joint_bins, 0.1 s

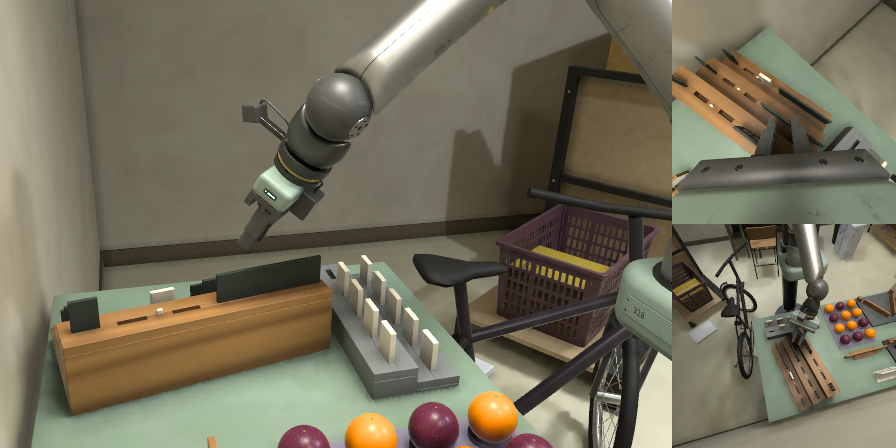R joints 30 38 26 97 116 -37 76, 658 -188 160, 38 -38 -84, -64 -77 6, 20. Torso joints 538. Camera 811 606 501, -30 -88 -37, -95 30 4

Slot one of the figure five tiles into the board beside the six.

120 124 123 134 126 121 149 47 128
